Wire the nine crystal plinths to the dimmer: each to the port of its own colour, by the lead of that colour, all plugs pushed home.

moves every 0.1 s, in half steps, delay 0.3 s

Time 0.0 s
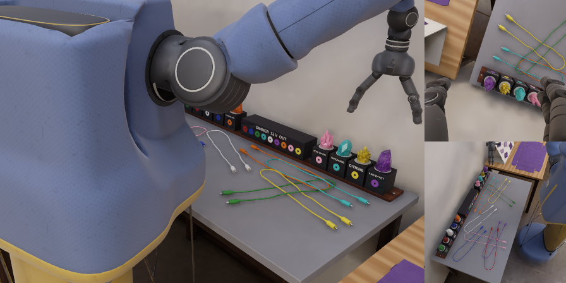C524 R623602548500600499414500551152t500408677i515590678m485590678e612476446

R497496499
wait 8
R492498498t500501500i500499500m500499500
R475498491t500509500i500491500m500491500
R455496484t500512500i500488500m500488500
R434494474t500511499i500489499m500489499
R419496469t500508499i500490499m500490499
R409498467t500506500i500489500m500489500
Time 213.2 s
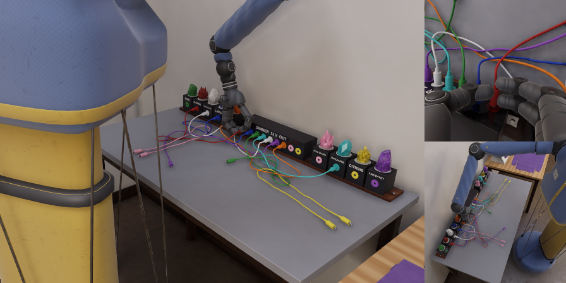C524 R531667659526593473433537564003t500486658i515510659m485513660e553518613

R507492510
R507492510
R507492510
R508492511
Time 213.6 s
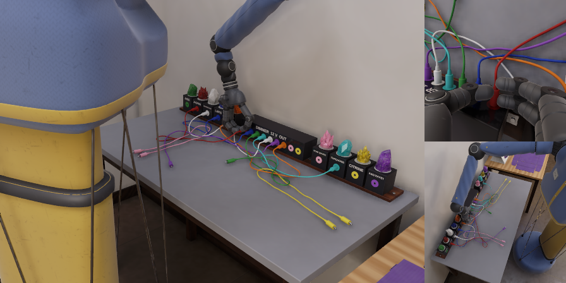C524 R531667659526593473433537564003t500486658i515510659m485513660e553518613

hold
R510492510
hold
hold
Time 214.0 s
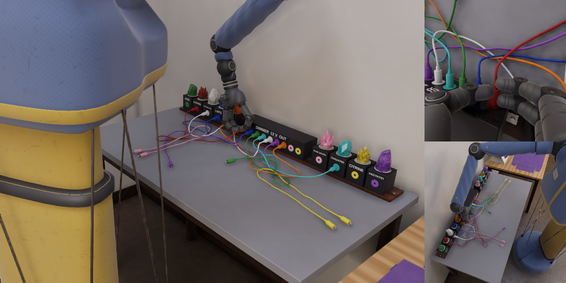C524 R531666659526593473433537564003t500486658i515510659m485513660e553518613

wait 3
R507494508
R502492504t500522485i500482490m500481489
Rt500516489i500488493m500487492
R502494504t500503496i500500498m500498497
Rt500494500i500508500m500505499
Rt500492501i500510501m500506500
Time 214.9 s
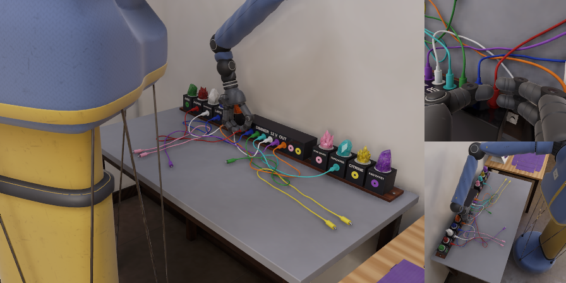C524 R531666659526593473433537564002t500486658i515510659m485513660e554518613

Rt500492502i500509502m500506501
Rt500497501i500504501m500505501
Ri500501500m500504501
R496494500m500503501
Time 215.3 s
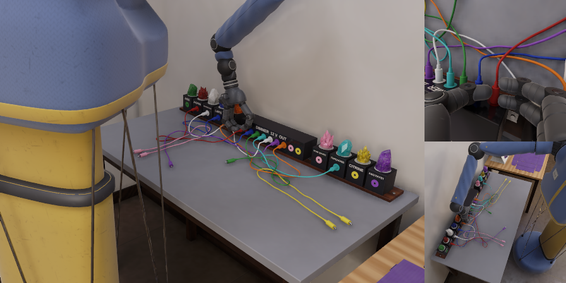C524 R531666660526593473433537564014t500480659i515518660m485517659e554517613

R486482496
R474470489500496500500
R463460477501478502500m500499500
R460456467505460504500m500498500
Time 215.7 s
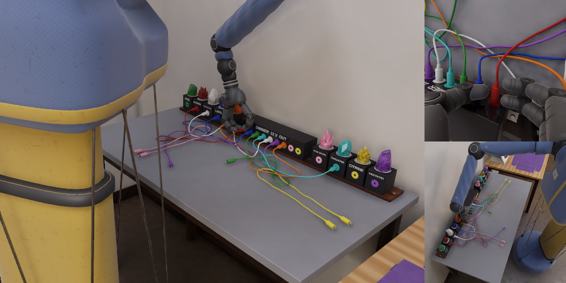C524 R531666660526593473433537564019t500479659i515520660m485521660e554517613

R465462460506442506500e529454487
R472472452504430507500e532454483
R478482451500426509500e539464475
R486486453501426511500e554484457
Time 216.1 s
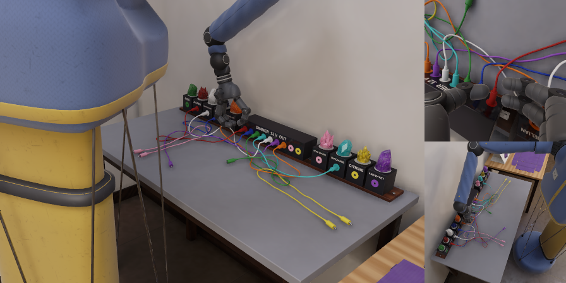C524 R524658656528594480423535553019t500479659i515520660m485521660e557511612

R490490456501426511500e568504441
R491494455499426510500e577530424
R494496455496426509500e572520427
R497498456496426509500
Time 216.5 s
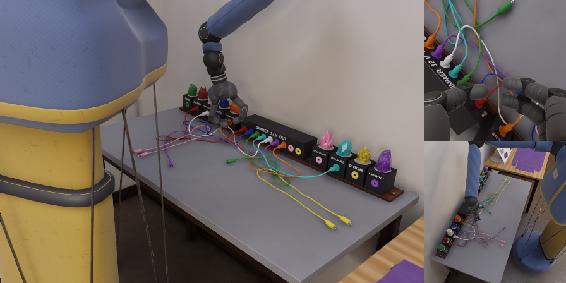C524 R520654646528596498404528504018t500479659i515520660m485520660e566502606

R495496462496426509500
R496498459493424508500
R499500460492426507500e539482454
R499502460492426507500e537484455
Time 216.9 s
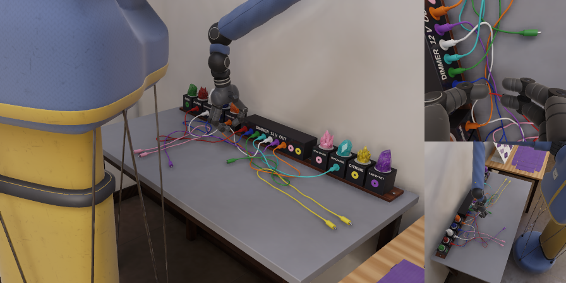C524 R518654637519598509416521450018t500479659i515520660m485520660e580505592

R498502458492424507500e546524430
R497504456491426505500e546544425
R499506453489426501500e530530450
R496508454489426501500e519528463
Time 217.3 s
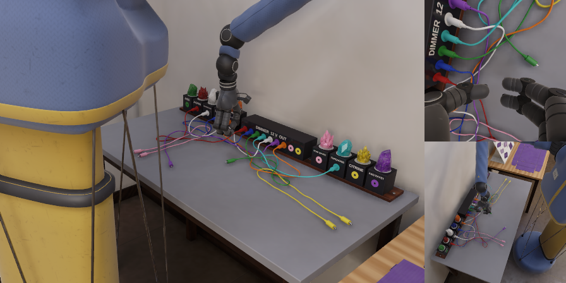C524 R518654628507599511457513411018t500479659i515520660m485520660e588501582

R492514452490426499500e512524475
R495522448492432498500
R494530455494452497500e503526489
R496540463495472498500e506548477
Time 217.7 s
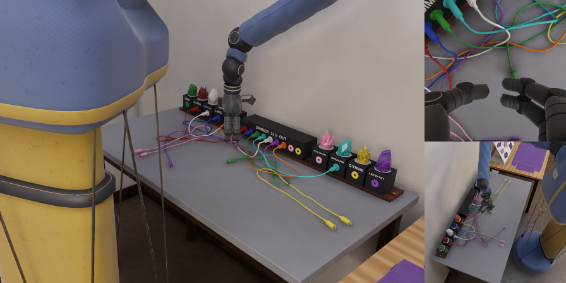C524 R517656618500600505512505401018t500479659i515520660m485520660e595508570

R498536479497488499500e504546478
R500528491e502528487
R499514498e500512496
Re501504497
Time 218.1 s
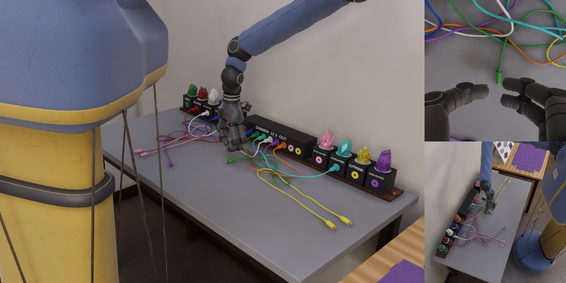C524 R517663608500600500548500412018t500479659i515520660m485520660e596515568

hold
hold
R507506505
R516518509
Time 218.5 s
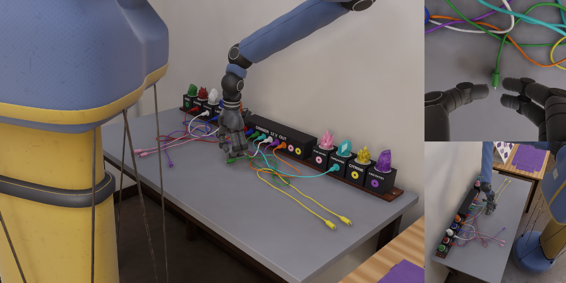C524 R517667607500600500549500413018t500479659i515520660m485520660e595519567

R518528508500502500500
R513532507
R506526503
R501520502t500504500i500496500m500495500
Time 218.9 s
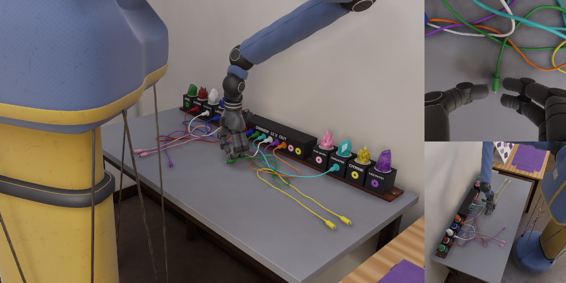C524 R519670609500600500549500413018t500479659i515520660m485520660e595521566

Rt500505500i500495500
Ri500495500m500495499
Rt500504500i500495500m500495500
Rt500498500i500495500m500499500
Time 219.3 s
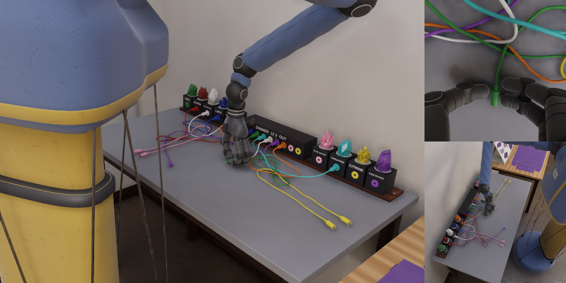C524 R521676610500600499549500413017t500480659i515519660m485519660e595523566

Ri500495500
Ri500494499m500501499
Ri500494500
Rt500505497i500497498m500496498
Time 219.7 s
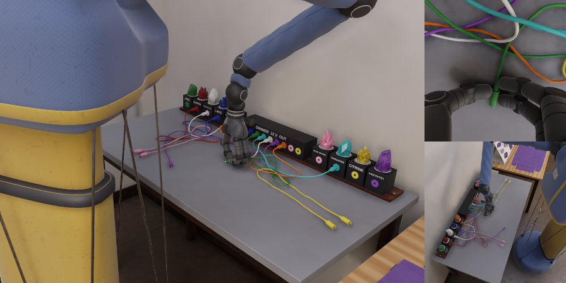C524 R521676610500600500549500413009t500482659i515513661m485514661e595524566

Rt500514493i500491494m500489495
Rt500522487i500485490m500483491
Rt500523485i500483488m500481489
Ri500482489
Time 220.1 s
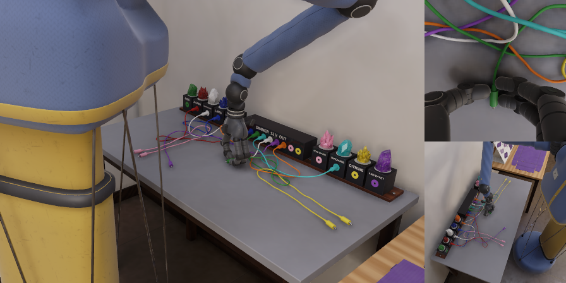C524 R521676610500600500549500413008t500481659i515509661m485515660e595524566

Rm500481490
hold
hold
hold
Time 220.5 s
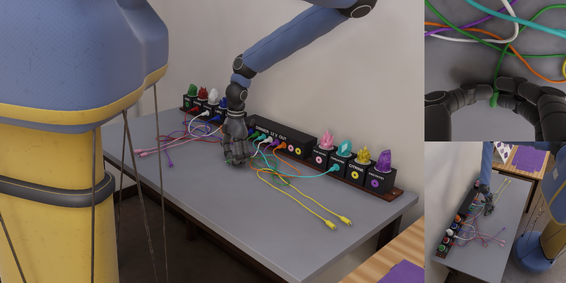C524 R521676610500600500549500413003t500485658i515509660m485513659e595524566

hold
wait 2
R497480499
R497456499500502500500e511472494
R494434506500510500500e512462496
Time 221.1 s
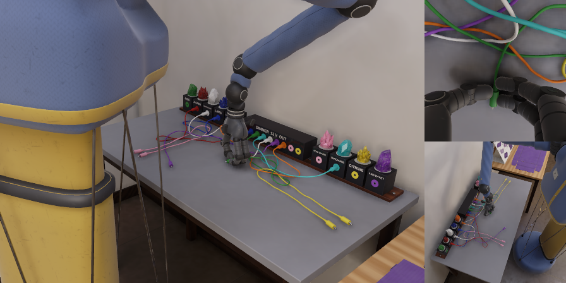C524 R521676610500600500549500413003t500485658i515509660m485512660e595524566

R490420515499520498500e508460502
R476418536497534499500e493464524
R462422564497548499500e475470550
R451446581495556498500
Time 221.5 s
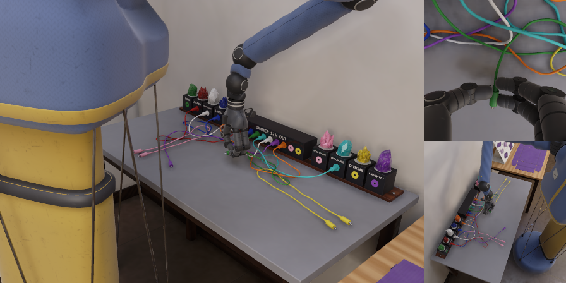C524 R520666611500600500544500410003t500485658i515509660m485512660e596518566

R446470590493558499500
R446486593496562500500
R446492590496564500500
R448496585496566500500e447524558
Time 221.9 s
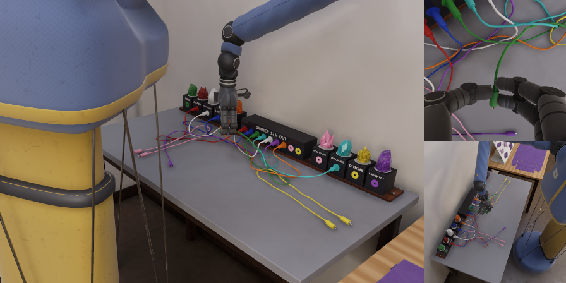C524 R512652625500600497508497400003t500485658i515509660m485512660e592512575

R450496584496568500500e449522553
R452498583496568502500e453526544
R452498580499568503500e455530538
R452498580499568503500
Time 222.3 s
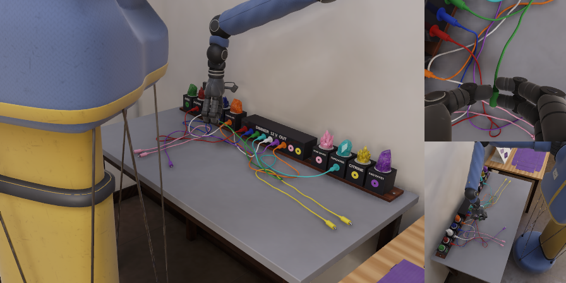C524 R501651645498600493459493409003t500485658i515509660m485512660e580516590

R453496578497566504500
R452498580497568504500
R454498579499566503500
R451498578502568504500
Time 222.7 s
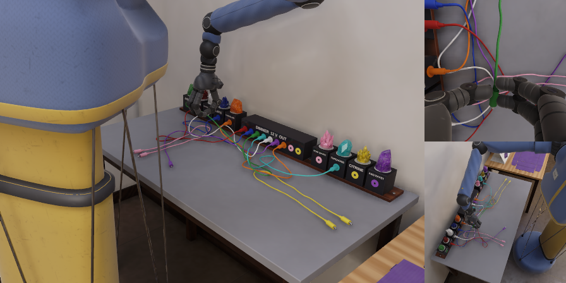C524 R489651666491599493416489447003t500485658i515509660m485512660e566524601

R451496581502568504500e454528525
R450496584502566504500e447526529
R451498586503564505500e445528528
R449500587503564505500
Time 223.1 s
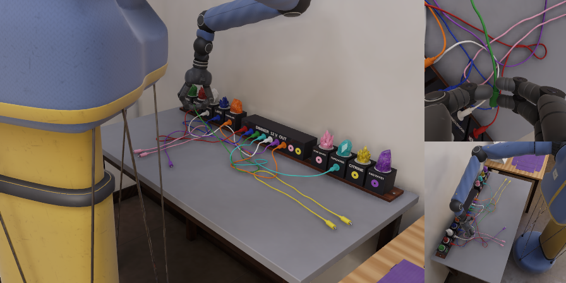C524 R479651684486599498401486497003t500485658i515509660m485512660e555531607

R446502590504562503500
R450510593505556502500
R457520589505548502500
R471534577504540503500
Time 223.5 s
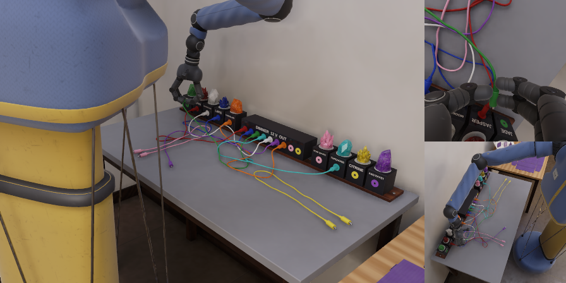C524 R470651702483598505409483538003t500485658i515509660m485512660e546535612

R482542564504530500500
R496542543504516498500
R504540528504506498500
R507530517
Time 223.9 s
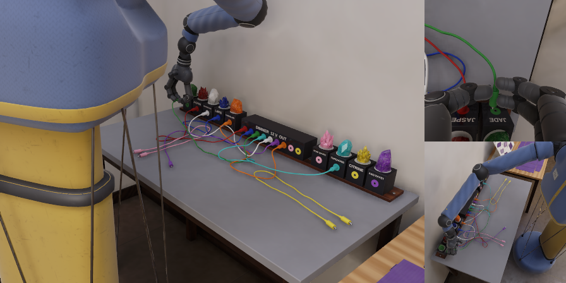C524 R462659722485598512429481568003t500485658i515509660m485512660e523542621

R503518510
hold
R499500498
hold
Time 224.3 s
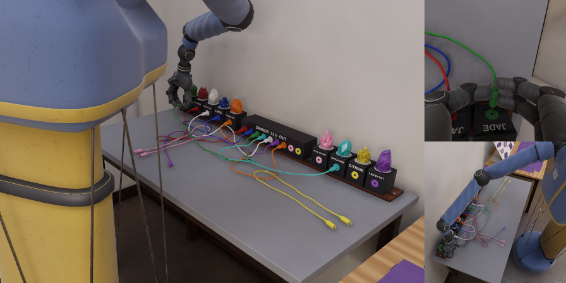C524 R463666727485598513431481570003t500485658i515509660m485512660e517545622

hold
hold
hold
R497496499501498502500
R498496501
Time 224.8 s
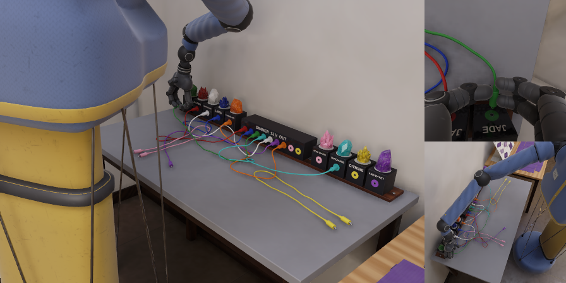C524 R463667727486598514431480570003t500485658i515509660m485512660e516546622

hold
R500496500
R501498502
R501498502
R501496502
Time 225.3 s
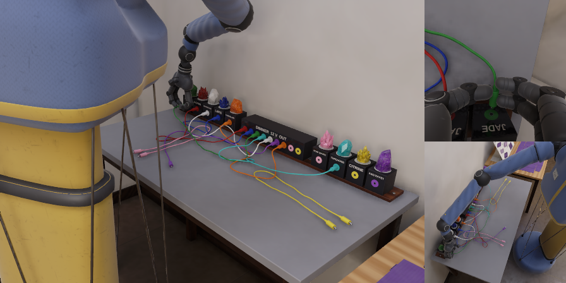C524 R463667728485598514431480569003t500485658i515509660m485512660e516546622

R503496501
R503496501
R503498501
R501498502
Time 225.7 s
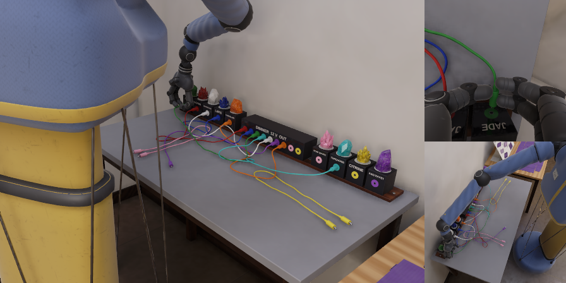C524 R464667729485598514431480569003t500485658i515509660m485512660e516545622

hold
R500496500
R501496502
R501496502
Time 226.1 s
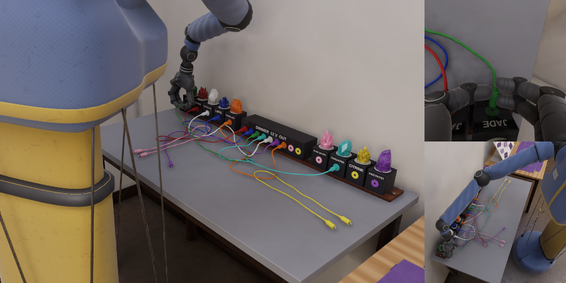C524 R465667729485598514431480569003t500485658i515509660m485512660e515545622

R501496502
R503496501
R499496498
hold
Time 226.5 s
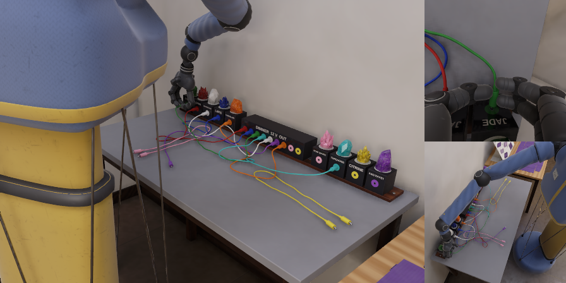C524 R465667730485598514431479569003t500485658i515509660m485512660e515545622

hold
hold
hold
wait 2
R503498501499500498500
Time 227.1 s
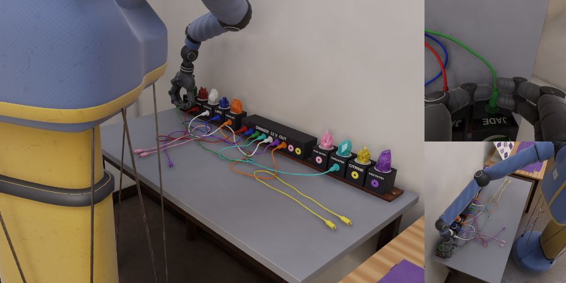C524 R465666730485598514431480569003t500485658i515509660m485512660e515545622

R507498505497500499500
R508496507
R506496506
R507498505
R507498505
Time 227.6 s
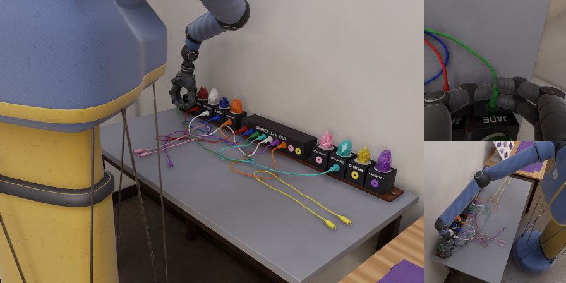C524 R466666730485598513430480569003t500485658i515509660m485512660e513544623

R506496506
R507496505
Rt500522485i500481488m500481489
hold
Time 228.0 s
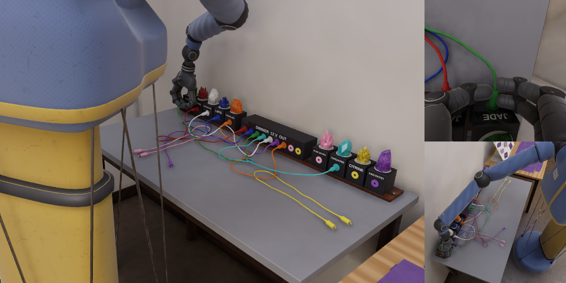C524 R467666731485598513431480569003t500485658i515509660m485512660e512544624

hold
R504496503
R503496501
Rt500516490i500488492m500487493
R503496501t500504497i500500497m500498497
Rt500496501i500509500m500506500
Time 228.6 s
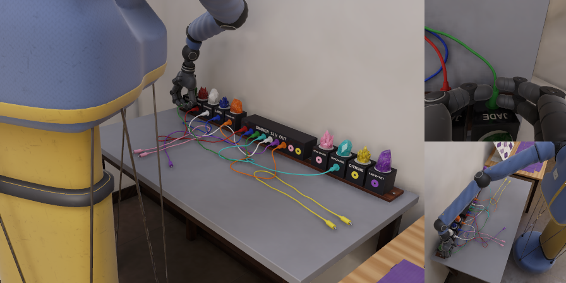C524 R467666731485598513431480569003t500485658i515509660m485512660e512544624

Rt500494501i500510500m500507500
Rt500494501i500509501m500507501
Ri500504500
R496496497t500499500m500505501
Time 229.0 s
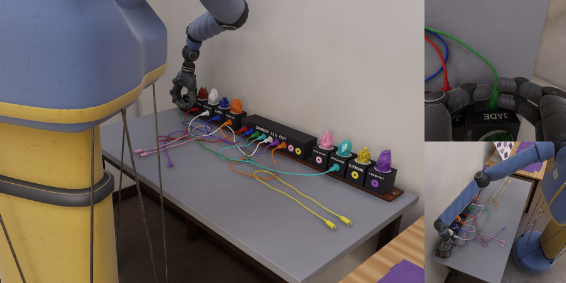C524 R467666732485598513431480569009t500483658i515514660m485515659e512544624

R495494496t500501500i500499500
R491482487t500501500
R484466475500498500500m500499500
R474454457499488498500m500498500
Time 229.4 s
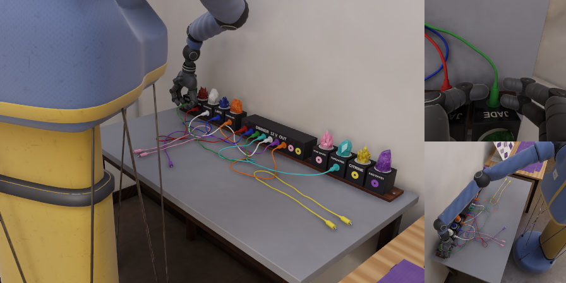C524 R467666732485598513431480569020t500478659i515520660m485521660e513544624

R469450439498472496500m500497500
R465458423495454496500
R466470412494440494500
R468480408494432494500e520472503
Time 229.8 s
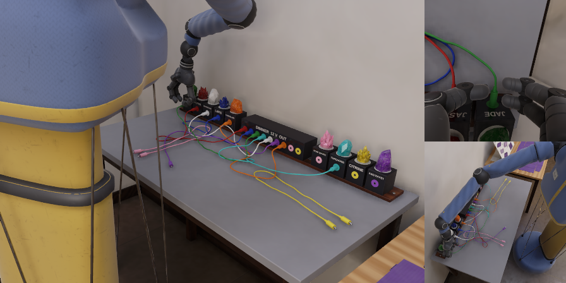C524 R463659725485598512426481564019t500479659i515519660m485521660e523541621

R469488410493430492500e508470507
R473496412495428491500e504476507
R475500416498426492500e502476508
R477500419500426491500e499478507
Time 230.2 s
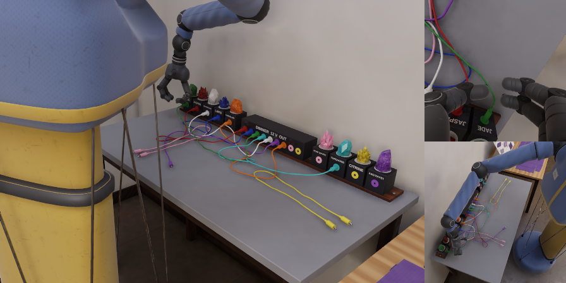C524 R457653705487599503404487525018t500479659i515519660m485519660e530535620

R478500421500426491500e496478509
R478502421500426491500
R476500422502426492500
R477498424505428493500
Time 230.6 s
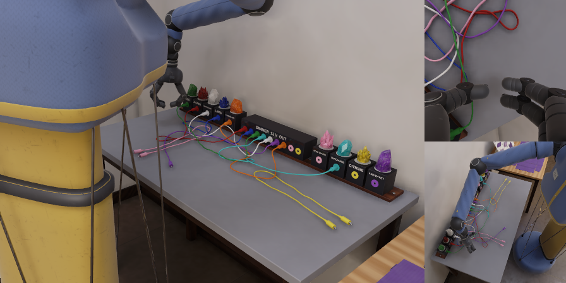C524 R453653689493600498403493477018t500479659i515519660m485519660e532531621

R478502421506426494500
R479500423506426494500
R481500422507426496500
R480500420506428499500e515478499
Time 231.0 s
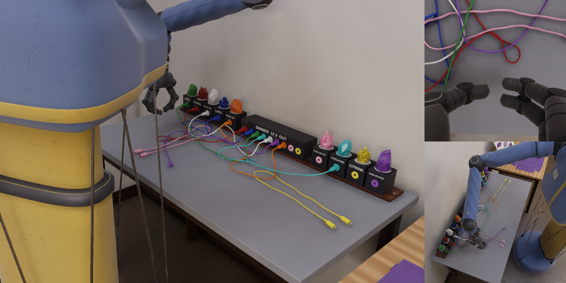C524 R448654670501600500436501423018t500479659i515519660m485519660e534525622

R480500417506428499500
R479500416509430500500
R477502410507430501500
R476504409505432502500
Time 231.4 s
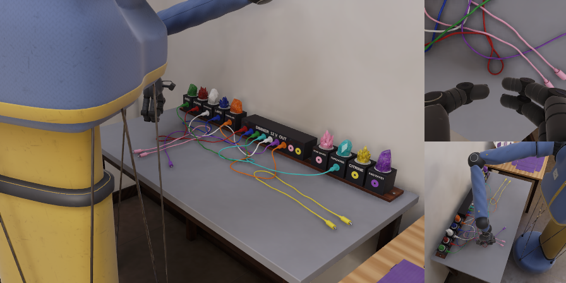C524 R444654653501600507487507401018t500479659i515519660m485519660e536520622

R477508408506434503500
R479514411505444504500e520510487
R480520417505454504500e514516488
R484532436502470504500e509530486
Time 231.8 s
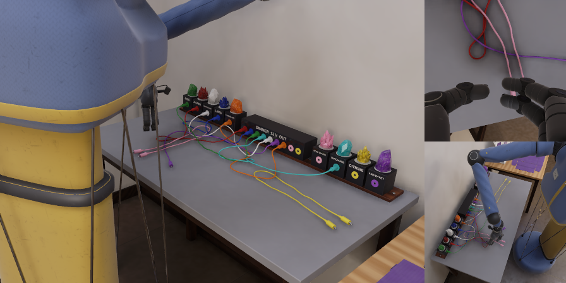C524 R440655636496599512534512407018t500479659i515519660m485519660e539520621

R488538457501486502500
R493534479500496500500
R497528490
R499514498
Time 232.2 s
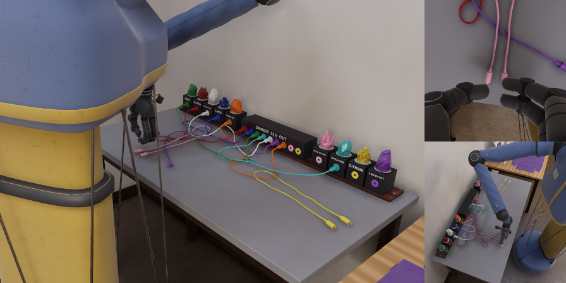C524 R436661617489599513564517425018t500479659i515519660m485519660e540526619

hold
hold
R508508507
R517518516500502500500
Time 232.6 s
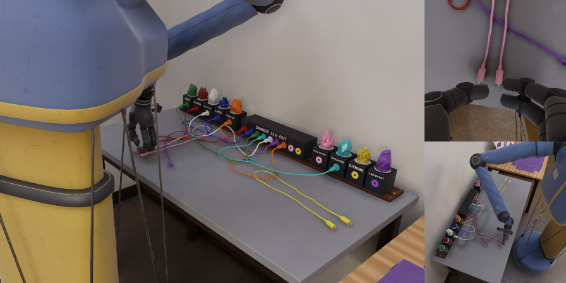C524 R435666615489599513565517426018t500479659i515519660m485519660e540530618

R518528517501504502500
R515532515
R508528507500502500500
R502520504t500504500i500496500m500496500
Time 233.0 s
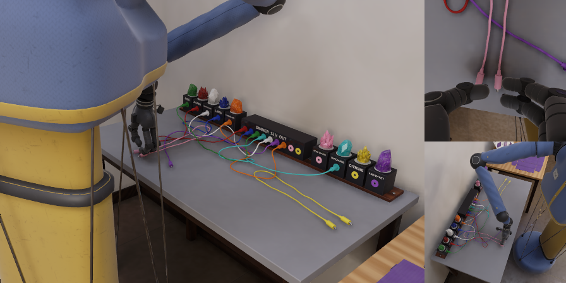C524 R438669618489599513564517425018t500479659i515519660m485519660e543531615

R497510499t500505500i500495500m500495500
Ri500495500m500495500
R499500498t500503500i500495500m500495500
Rt500503500i500495500m500495500
